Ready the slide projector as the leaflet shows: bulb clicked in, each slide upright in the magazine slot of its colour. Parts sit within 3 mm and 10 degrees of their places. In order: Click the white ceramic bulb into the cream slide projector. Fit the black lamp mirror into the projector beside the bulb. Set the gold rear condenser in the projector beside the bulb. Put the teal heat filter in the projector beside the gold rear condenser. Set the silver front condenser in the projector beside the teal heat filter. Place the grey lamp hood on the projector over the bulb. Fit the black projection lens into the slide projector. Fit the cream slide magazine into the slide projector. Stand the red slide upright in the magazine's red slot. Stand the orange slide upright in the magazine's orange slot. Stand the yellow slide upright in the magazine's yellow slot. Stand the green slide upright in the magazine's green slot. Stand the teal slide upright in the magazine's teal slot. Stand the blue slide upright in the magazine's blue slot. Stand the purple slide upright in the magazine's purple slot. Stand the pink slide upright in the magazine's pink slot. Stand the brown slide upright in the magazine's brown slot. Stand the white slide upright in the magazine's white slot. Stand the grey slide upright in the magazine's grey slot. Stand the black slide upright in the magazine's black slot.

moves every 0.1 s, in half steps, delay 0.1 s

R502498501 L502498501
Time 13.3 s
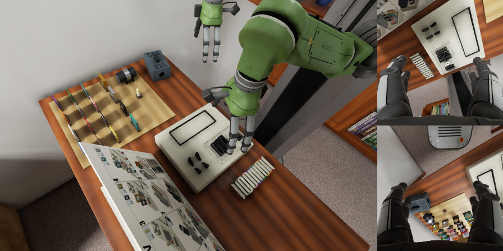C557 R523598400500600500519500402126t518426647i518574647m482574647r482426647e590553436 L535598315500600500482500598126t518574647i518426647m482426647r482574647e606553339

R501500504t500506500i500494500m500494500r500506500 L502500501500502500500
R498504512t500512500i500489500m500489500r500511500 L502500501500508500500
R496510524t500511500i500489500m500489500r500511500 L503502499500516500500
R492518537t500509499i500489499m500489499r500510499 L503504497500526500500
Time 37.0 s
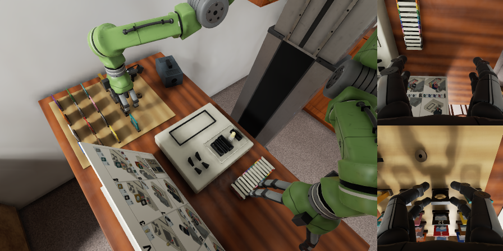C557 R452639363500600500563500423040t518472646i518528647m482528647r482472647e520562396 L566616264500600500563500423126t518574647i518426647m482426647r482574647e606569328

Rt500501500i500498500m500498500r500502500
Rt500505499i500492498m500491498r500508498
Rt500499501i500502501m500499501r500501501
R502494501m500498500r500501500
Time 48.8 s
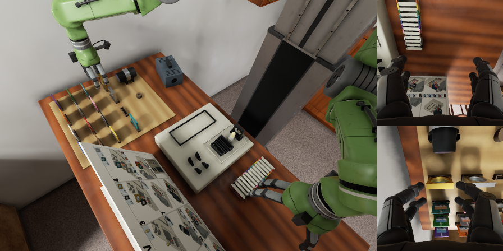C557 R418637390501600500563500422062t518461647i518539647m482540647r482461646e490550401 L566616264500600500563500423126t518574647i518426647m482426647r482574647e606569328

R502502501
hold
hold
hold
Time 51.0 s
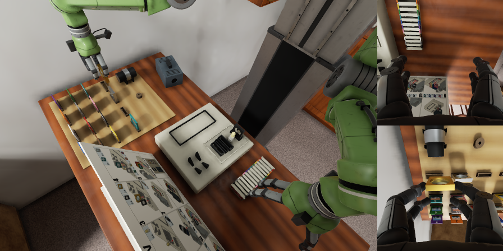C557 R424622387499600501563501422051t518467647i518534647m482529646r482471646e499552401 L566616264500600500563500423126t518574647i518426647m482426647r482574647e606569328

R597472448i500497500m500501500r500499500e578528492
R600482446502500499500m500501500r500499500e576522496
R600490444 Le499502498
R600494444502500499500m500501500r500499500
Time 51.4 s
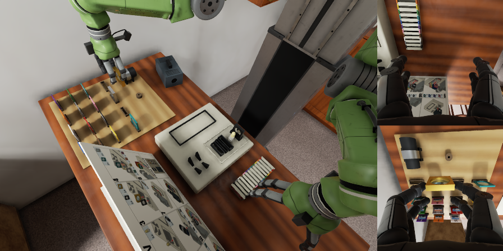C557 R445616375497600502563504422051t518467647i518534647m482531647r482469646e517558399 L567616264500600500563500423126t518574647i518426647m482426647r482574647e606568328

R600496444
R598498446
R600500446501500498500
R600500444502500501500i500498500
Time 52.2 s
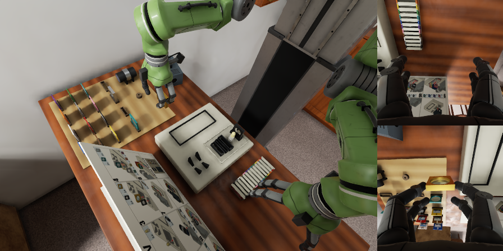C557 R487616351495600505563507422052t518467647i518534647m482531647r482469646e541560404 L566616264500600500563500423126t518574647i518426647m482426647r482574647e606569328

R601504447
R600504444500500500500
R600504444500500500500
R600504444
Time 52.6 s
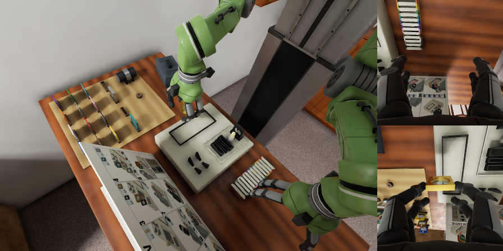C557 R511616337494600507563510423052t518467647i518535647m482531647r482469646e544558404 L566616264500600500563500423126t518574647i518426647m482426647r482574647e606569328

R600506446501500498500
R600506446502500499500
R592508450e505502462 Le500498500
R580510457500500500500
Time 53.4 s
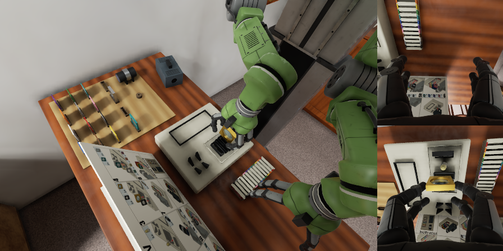C557 R541620320493599509563512423052t518467647i518535647m482531647r482469646e546557392 L567616264500600500563500423126t518574647i518426647m482426647r482574647e606569328

R504508499
hold
hold
R501500502
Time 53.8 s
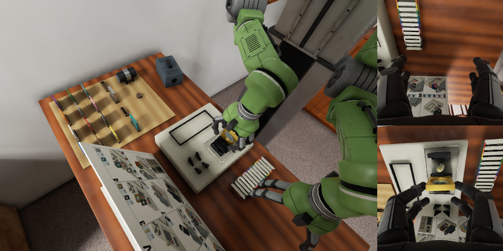C557 R541622320493599509563511423052t518467647i518535647m482531647r482469646e546558391 L567616264500600500563500423126t518574647i518426647m482426647r482574647e606569328

hold
hold
hold
R499502502499500502500
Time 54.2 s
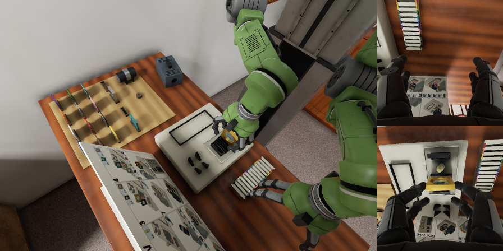C557 R542622320493599509563511423052t518467647i518535647m482531647r482469646e546558392 L567616264500600500563500423126t518574647i518426647m482426647r482574647e606569328

R499506502
R501510502499500502500
R501510502
R502506501
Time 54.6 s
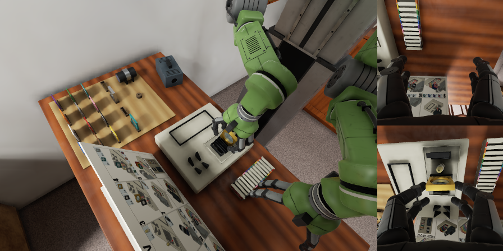C557 R541624320492599509562512423052t518467647i518535647m482531647r482469646e546558392 L567616264500600500563500423126t518574647i518426647m482426647r482574647e606569328

R503504497
R502504499497500497500
R499506504493500496500
R497508510492500493500
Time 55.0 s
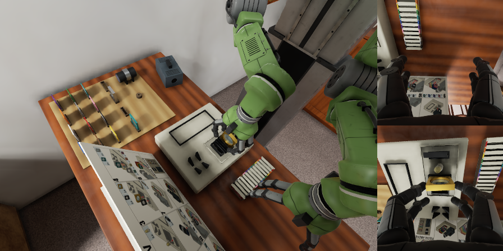C557 R542625319493600507563510423052t518467647i518535647m482531647r482469646e546559391 L567616264500600500563500423126t518574647i518426647m482426647r482574647e606569328

R495508509492500493500
R496508507492500493500
R496508507491500495500
hold
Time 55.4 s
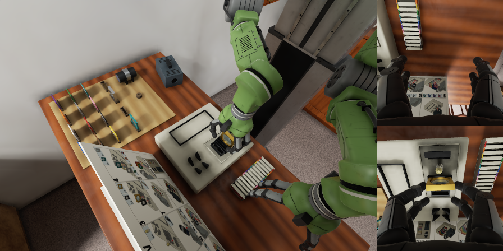C557 R541627320498600501563502422052t518467647i518535647m482531647r482469646e546560396 L567616264500600500563500423126t518574647i518426647m482426647r482574647e606569328

R501500502498500499500
R501500502
hold
hold
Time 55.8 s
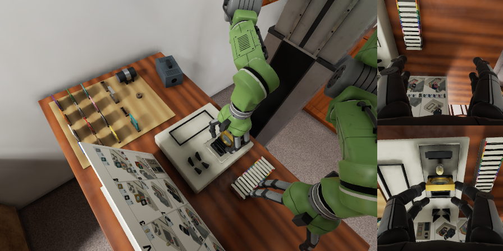C557 R541628321499600499563500422051t518467647i518534646m482531647r482469646e546561398 L566616264500600500563500423126t518574647i518426647m482426647r482574647e606569328

Rt500501500i500498500
Ri500499500
Rt500499500i500501500
Rt500499500i500502500m500502500r500498500
Rt500498500i500503500m500503500r500497500
Rt500497500i500503500m500504500r500496500
Rt500495500i500505500m500507500r500494500
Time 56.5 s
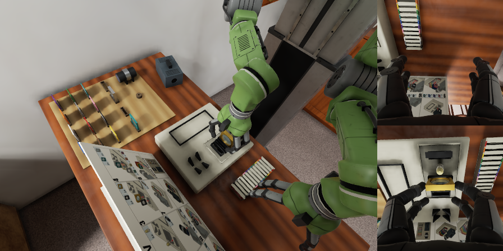C557 R541628321499600499563500422056t518465647i518537646m482534647r482466646e546561398 L566616264500600500563500423126t518574647i518426647m482426647r482574647e606569328

Ri500503500
Ri500501500m500504500
Rr500498500
hold
R501498502
R501496502
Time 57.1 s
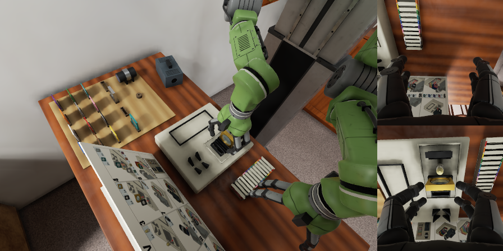C557 R541628321499600499563500422063t518461647i518539646m482539647r482461646e546561398 L566616264500600500563500423126t518574647i518426647m482426647r482574647e606569328

R501490502
R499484502
R499468502
R498454501
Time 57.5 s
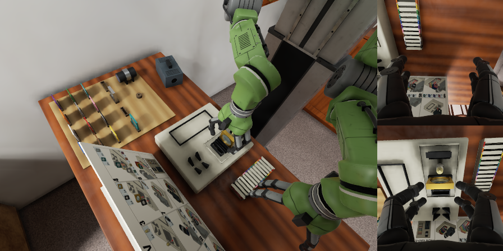C557 R541625321498600499563501422063t518461647i518539646m482539647r482461646e546560398 L566616264500600500563500423126t518574647i518426647m482426647r482574647e606569328

R484456506
R463468512
R439482517
R420494522
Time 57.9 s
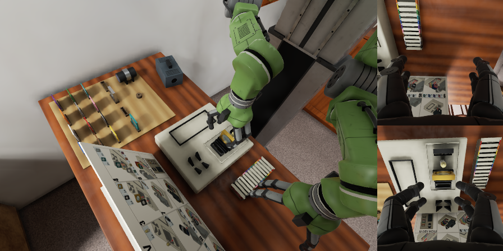C557 R537617321499600499563500422063t518461647i518539646m482539647r482461646e545558399 L567616264500600500563500423126t518574647i518426647m482426647r482574647e606569328

R407502524
R400508527502500501500
R396510527
R396512527
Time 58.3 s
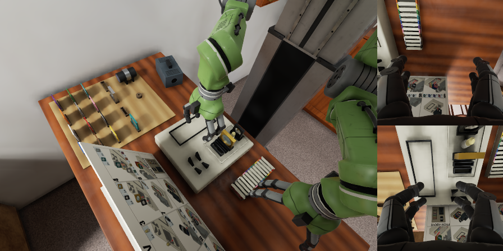C557 R517618326500600500563500422063t518461647i518539646m482539647r482461646e543559399 L566616264500600500563500423126t518574647i518426647m482426647r482574647e606569328

R396512525499500502500
R398514528
R398514528
R398514526
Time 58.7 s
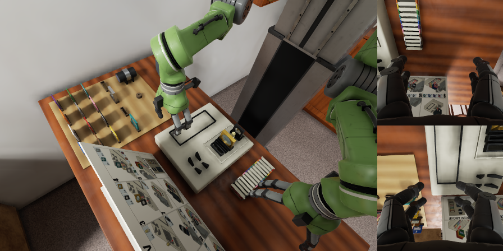C557 R495621332500600500563500422063t518461647i518539646m482539647r482461646e538559396 L566616264500600500563500423126t518574647i518426647m482426647r482574647e606569328

R398516526500500500500
R401518525
R410518521
R425516519
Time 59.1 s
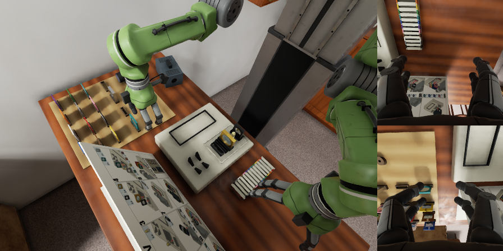C557 R473624337501600500563499422063t518461647i518539646m482539647r482461646e527559391 L566616264500600500563500423126t518574647i518426647m482426647r482574647e606569328

R445516515
R464516510
R481516507
R491512503
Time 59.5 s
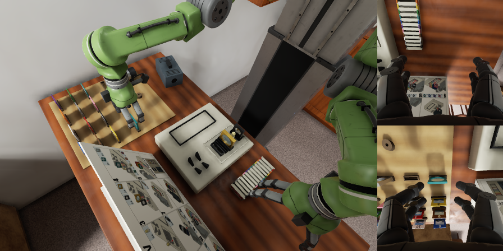C557 R460628340501600500563499422062t518461647i518539646m482539647r482461646e519558388 L566616264500600500563500423126t518574647i518426647m482426647r482574647e606569328

R498506501
R500502500
hold
hold
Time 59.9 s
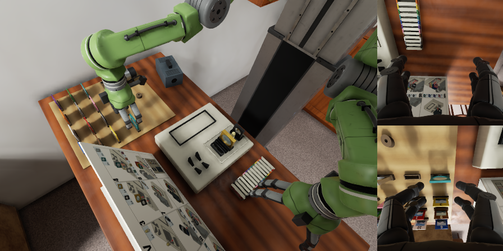C557 R458630341500600500563500422062t518461647i518539646m482539647r482461646e519558388 L566616264500600500563500423126t518574647i518426647m482426647r482574647e606569328

hold
R502508501
R502516501
R502526501
R502532501
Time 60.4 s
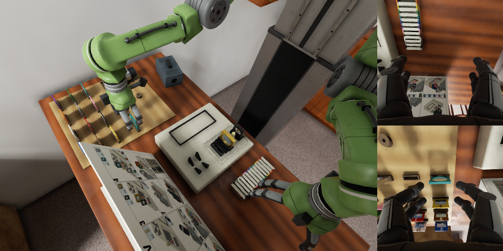C557 R458632341500600500563500422062t518461647i518539646m482539647r482461646e518559388 L566616264500600500563500423126t518574647i518426647m482426647r482574647e606569328

R502528501
R501518502499500502500
R501510502
R502504501
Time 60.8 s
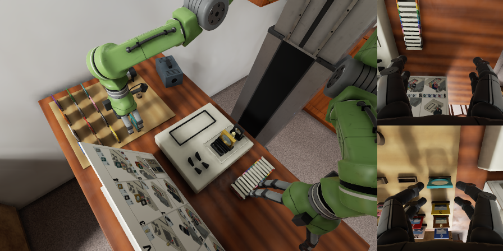C557 R458638341500600500563500422062t518461647i518539646m482539647r482461646e518559387 L566616264500600500563500423126t518574647i518426647m482426647r482574647e606569328

hold
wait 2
Rt500505499i500495500m500495500r500505500
hold
Rt500505500i500495500m500495500r500505500
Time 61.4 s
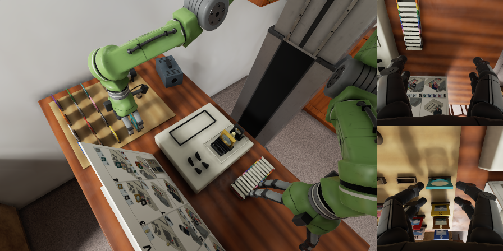C557 R458639340500600500563500422061t518461647i518539647m482538647r482462646e518560387 L566616264500600500563500423126t518574647i518426647m482426647r482574647e606569328

Rt500505500i500495500m500495500r500505500
Rt500501500i500498500m500498500r500502500
Rt500506499i500491499m500491499r500509499
Rt500511498i500484497m500484497r500515497
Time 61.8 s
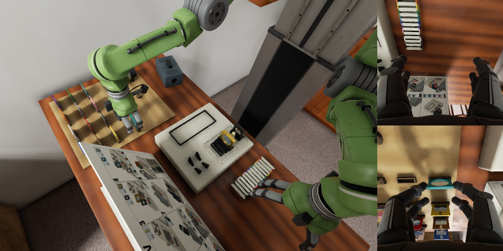C557 R458639340500600500563500422049t518468647i518533647m482533647r482468647e518560387 L566616264500600500563500423126t518574647i518426647m482426647r482574647e606569328

Rt500514497i500480495m500481495r500519495
R501494502t500510498i500485496m500489497r500510497
R501488502i500487497m500498500r500502500
R504476501t500507499i500491498m500505502r500495502
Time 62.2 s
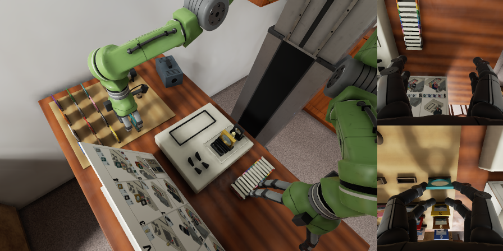C557 R458638341500600500563500422045t518469646i518530646m482516643r482484643e518560387 L566616264500600500563500423126t518574647i518426647m482426647r482574647e606569328

R506460500t500506499i500493499m500507502r500493502
R523452494502500501500t500504499i500495499m500507502r500493502
R546454487i500496500m500506502r500494502
R571460479502500501500t500503499m500505501r500495501
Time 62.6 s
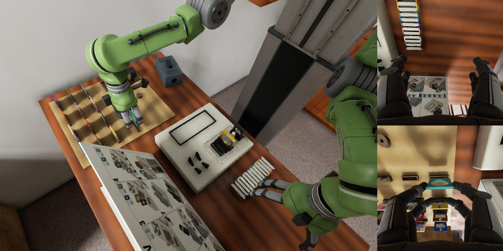C557 R460631340499600500563501422046t518469647i518531647m482521645r482478645e520559388 L566616264500600500563500423126t518574647i518426647m482426647r482574647e606569328

R587462476504500501500t500503500i500496500e547506512
R596466472504498501500t500502500i500496499m500503500r500497500e545504511
R600470471504500501500e540502512
R600470471i500497499m500502500
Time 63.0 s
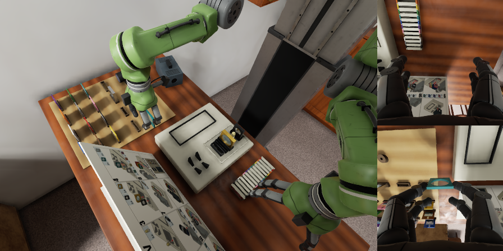C557 R477623335497600502563503423047t518469647i518532647m482526646r482473646e530560391 L567616264500600500563500423126t518574647i518426647m482426647r482574647e606569328

R600472471504500499500
R601472470
R600474471504500501500t500502500
R602476472r500499501
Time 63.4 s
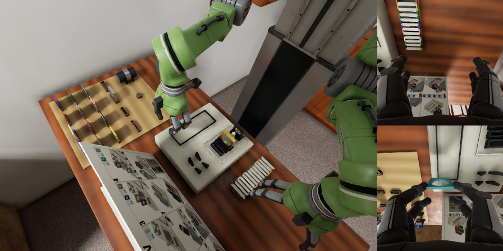C557 R499616328496600505563506423047t518469647i518532647m482528646r482472646e538558393 L566616264500600500563500423126t518574647i518426647m482426647r482574647e606568328

R602476472502500501500
R602476472504500499500
R600478471504500499500
R592486473
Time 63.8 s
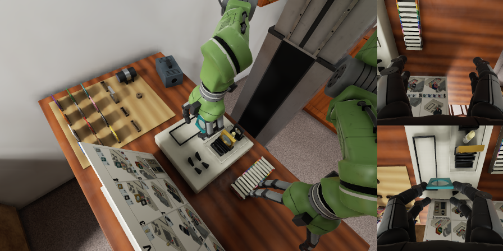C557 R523611321494600507563510423047t518468647i518532647m482528646r482471647e543554391 L567616264500600500563500423126t518574647i518426647m482426647r482574647e606568328

R577496479502500501500
R554514487
R526536495
R508546500
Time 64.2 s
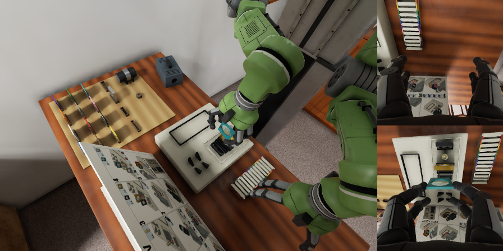C557 R536611317492599509563512423047t518468647i518532647m482528646r482471647e545553389 L567616264500600500563500423126t518574647i518426647m482426647r482574647e606568328

R504542501
R501532502
R501522504
R501512502
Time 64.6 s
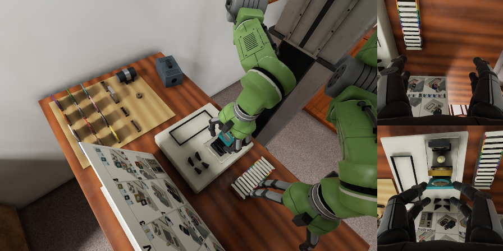C557 R538620317493599509563511423047t518468647i518532647m482528646r482471647e545556388 L566616264500600500563500423126t518574647i518426647m482426647r482574647e606568328

R501506502
hold
hold
hold
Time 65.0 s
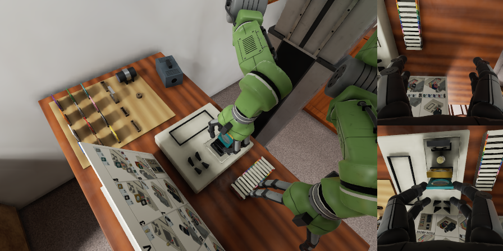C557 R538622317493599509563511423047t518468647i518532647m482528646r482471647e545557389 L567616264500600500563500423126t518574647i518426647m482426647r482574647e606568328

hold
hold
hold
R500506500
R499512498502498501500
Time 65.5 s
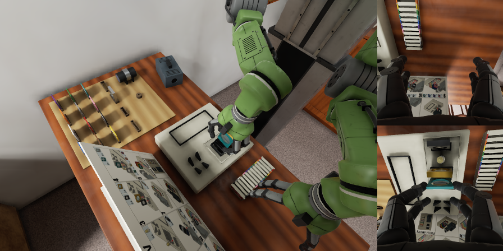C557 R538622317493599509563511423047t518468647i518532647m482528646r482471647e545557389 L567616264500600500563500423126t518574647i518426647m482426647r482574647e606568328

R498512499
R500512500500500500500
R502506499
R504502499
